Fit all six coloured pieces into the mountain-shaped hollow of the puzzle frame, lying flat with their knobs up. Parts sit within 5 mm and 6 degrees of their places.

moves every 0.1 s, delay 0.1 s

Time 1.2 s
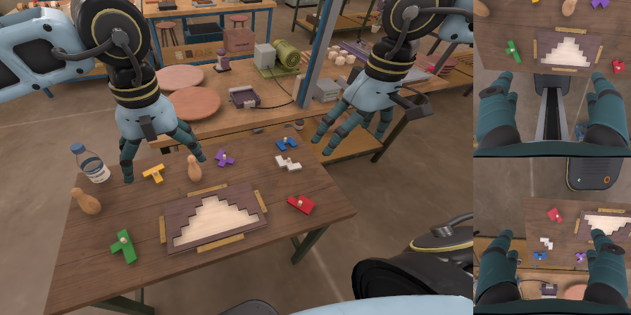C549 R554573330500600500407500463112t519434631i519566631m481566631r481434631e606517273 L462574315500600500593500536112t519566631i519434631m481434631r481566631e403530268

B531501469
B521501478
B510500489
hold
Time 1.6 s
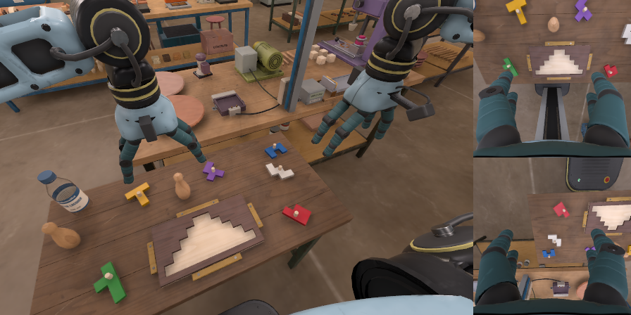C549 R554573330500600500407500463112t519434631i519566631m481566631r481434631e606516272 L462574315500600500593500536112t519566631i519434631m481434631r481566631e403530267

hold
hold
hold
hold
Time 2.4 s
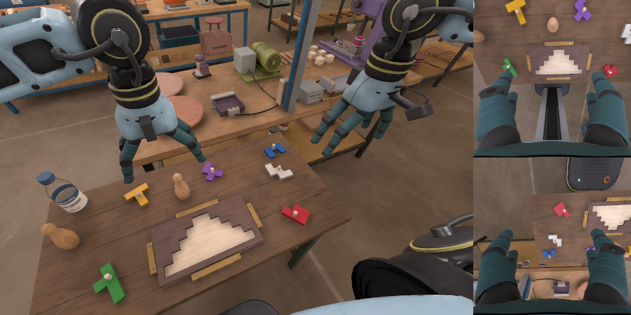C549 R554573331500600500407500463112t519435631i519565631m481565631r481435631e605517274 L462574315500600500593500536112t519566631i519434631m481434631r481566631e402530269

R493514497500482500500 L473522491500513500500t500488500i500512500m500512500r500488500
R489523495500471500500t500511500i500489500m500489500r500511500 L459535488500521500500t500489500i500511500m500511500r500489500
R487530493500462500500t500511499i500490499m500490499r500510499 L449546488500527500500t500489500i500511500m500511500r500489500
R486534492501456500500t500511500i500489500m500489500r500511500 L446551491500530500500t500489500i500511500m500511500r500489500
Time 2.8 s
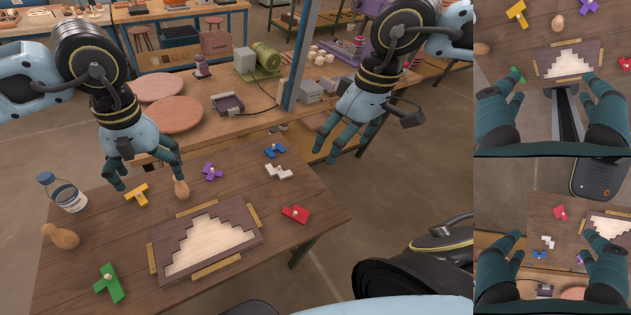C549 R551580330500600499424500435086t519449631i519552631m481552631r481448631e607521278 L449586312500600500599500514087t519551631i519448631m481448631r481552631e391538262

R486536491501453500500t500511500i500489500m500489500r500511500 L447553499500532500500t500489500i500511500m500511500r500489500
R487537490500452500500t500512500i500488500m500488500r500512500 L449554506500532500500t500489500i500511500m500511500r500489500
R488537489500452500500t500512500i500489500m500489500r500511500 L452554515500532500500t500489500i500511500m500511500r500489500
R489537489500452500500t500512500i500489500m500489500r500511500 L456555523500532501500t500489500i500511500m500511500r500489500
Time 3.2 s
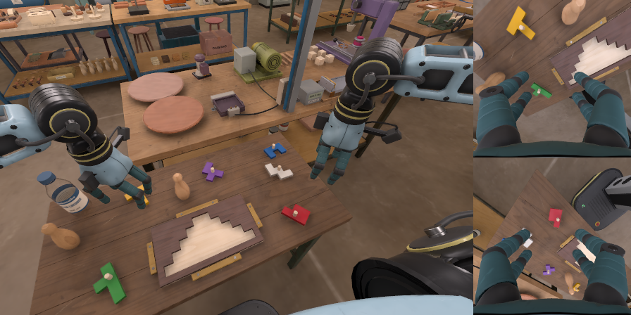C549 R546594327500600499474500403058t519464631i519539631m481539631r481461631e609529284 L431605314501600500597499474060t519537631i519461632m481461632r481539631e383549254

R491537489500452501500t500512500i500488500m500488500r500512500 L460555532501533501500t500488500i500512500m500512500r500488500e505519509
R492537489500452501500t500511500i500488500m500488500r500512500 L464554539501532501500t500488500i500512500m500512500r500488500
R493537490501452501500t500505500i500489500m500489500r500511500 L469551544502530501500t500494500i500511500m500511500r500489500
R494537490501452500500t500504500i500494500m500494500r500506500 L475547544502527500500t500496499i500506499m500506499r500494499
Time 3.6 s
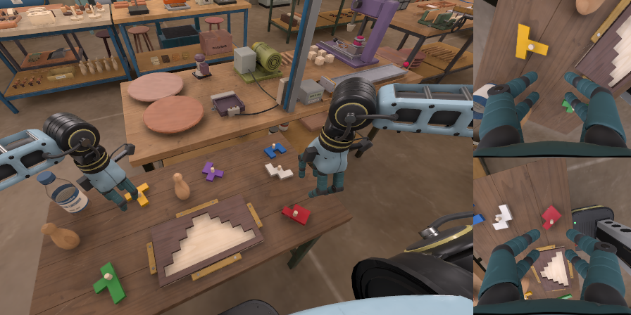C549 R543608323500600500535500406032t519477631i519526632m481526632r481474632e609538288 L417625328500600499579499438033t519523631i519474632m481474632r481526632e387556259

R495537490501452500500t500503499i500496499m500496499r500504499 L484536535502520500500t500496499i500504499m500504499r500496499
R497536491500452500500t500508498i500490497m500490497r500510497e499519509 L491524522502512501500t500492498i500510497m500510497r500490497
R498536492500452500500t500501500i500499500m500499500r500501500e494506512 L497511510t500498500i500504499m500504499r500496499
R498536492501452500500t500498500e490495515 L499503504t500502501i500500501m500500501r500501501
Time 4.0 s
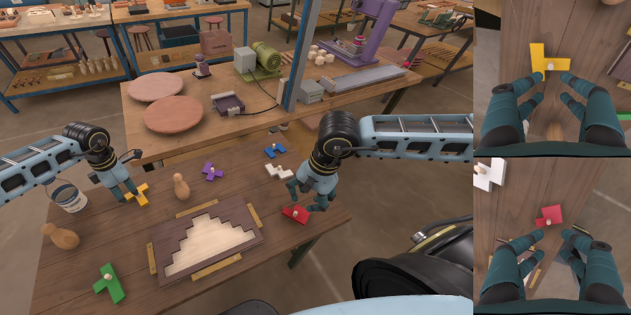C549 R542622320500600499582499443020t519482630i519518630m481518630r481482630e609545291 L412636337500600500566500425020t519518630i519482630m481482630r481518630e393562265

R498535494501456500500t500496501i500503501m500503501r500497501 L500500501501500500500t500504501i500497501m500497501
R498532496500462501500 Lr500503501
R498525497500473501500
R499517498500484501500
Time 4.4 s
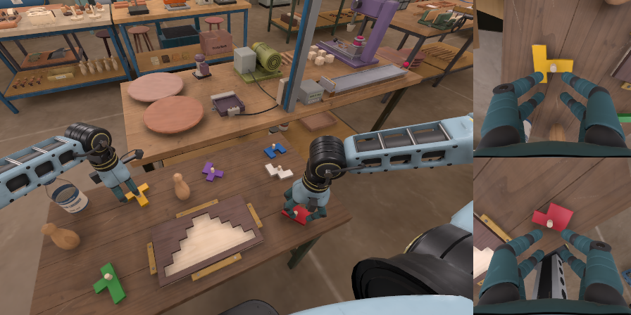C549 R541634319500600499599500489026t519478631i519521631m481521631r481479631e604541298 L412637338500600500565500424026t519521631i519479631m481479631r481521631e394562265

hold
R500502499501498500500
R500500499
hold
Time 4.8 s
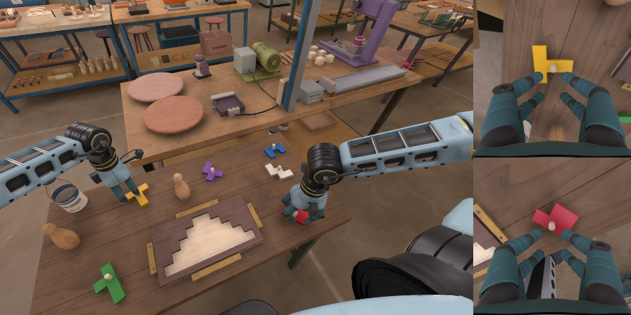C549 R541637319500600500600500495026t519478631i519521631m481521631r481479631e603541299 L412636338500600500566500424026t519521631i519479631m481479631r481521631e393562265

R500499499500500500500
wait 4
R500499498 L500499498
R501499498
hold
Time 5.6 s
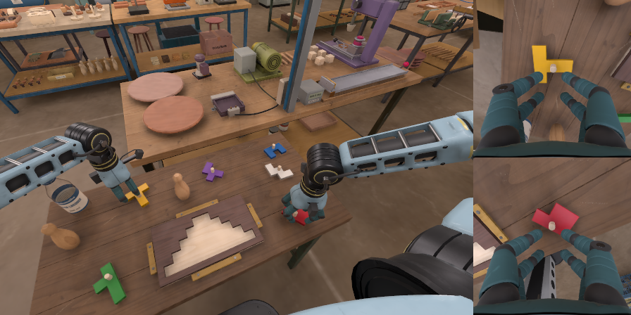C549 R541637318500600500600500495026t519478631i519521631m481521631r481479631e603541299 L412636337500600500566500425026t519521631i519479631m481479631r481521631e393562265

hold
R500499499
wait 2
R500504499
R500509499t500504500i500497500m500497500r500503500
R500515499t500504499i500493498m500493498r500507498
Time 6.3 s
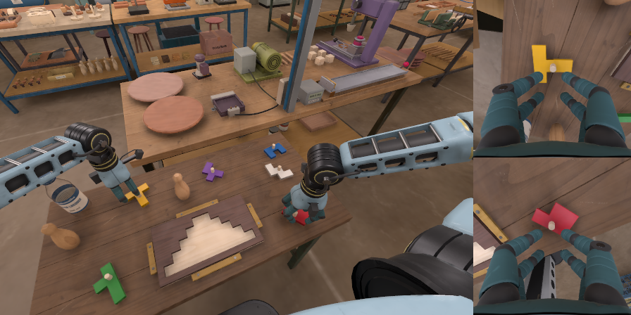C549 R541637318500600500600500495026t519478631i519521631m481521631r481479631e602541300 L412636337500600500566500425026t519521631i519479631m481479631r481521631e393562265

R499517499t500504500i500496500m500496500r500504500
R499515499t500505500i500496500m500496500r500504500
R499511499i500497501m500497501r500503501
Rt500504500i500496500m500496500r500504500
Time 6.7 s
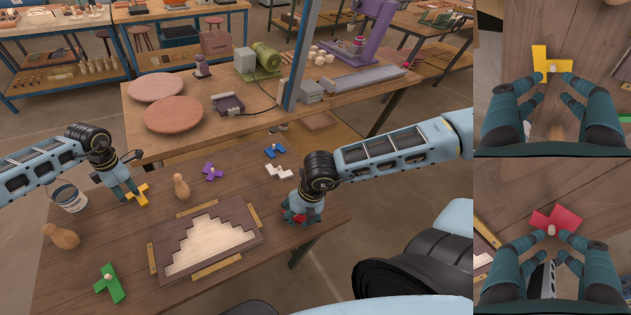C549 R541643318500600500600500495015t519484631i519516631m481516631r481484631e599541304 L412636337500600500566500425026t519521631i519479631m481479631r481521631e393562265

R500502499t500504500i500496500m500496500r500504500
Rt500505498i500493497m500493497r500507497
Rt500510495i500484493m500485493r500515493
Rt500515492i500476487m500478488r500522488
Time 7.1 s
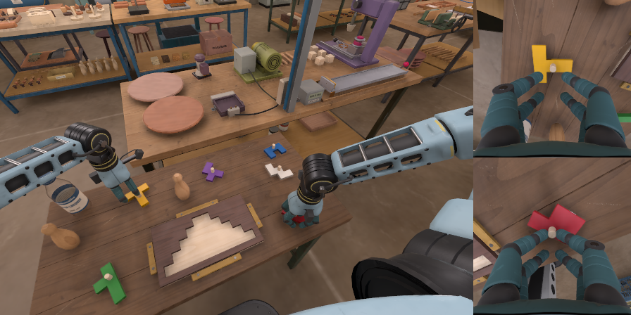C549 R541644318500600500600500495008t519488630i519512630m481510630r481490630e599541304 L412636337500600500566500425026t519521631i519479631m481479631r481521631e393562265

hold
Rt500514494m500484491r500516491
hold
hold
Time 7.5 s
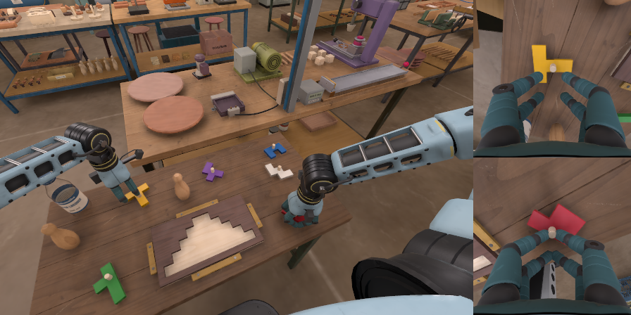C549 R541644318500600500600500495005t519490629i519511630m481505628r481495628e599541304 L412636337500600500566500425026t519521631i519479631m481479631r481521631e393562265

R500494499
R500488499
R500478499
R501471499
